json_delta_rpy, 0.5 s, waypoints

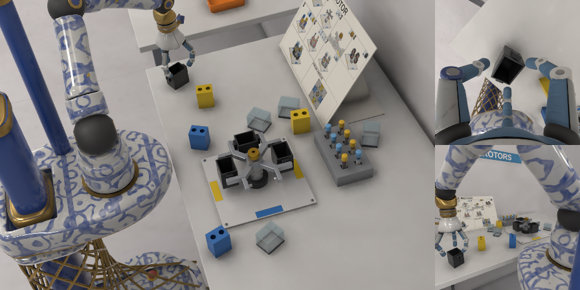R 331 387 975, 0 0 -100, 41 -91 0, 70, tips 0 -43 146, 38 22 146, -38 22 146. Base. Camera 187 -1286 2358, 10 68 -73, 96 -26 -11

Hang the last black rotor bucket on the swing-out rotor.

{"arm": {"position": {"x": -1.0, "y": -0.2, "z": -14.4}, "grip": 0.30, "thumb": {"thumb_x": 0.0, "thumb_y": 10.2, "thumb_z": -1.0}, "index": {"index_x": -13.1, "index_y": -7.3, "index_z": -2.4}, "middle": {"middle_x": 12.5, "middle_y": -6.7, "middle_z": -2.2}}}
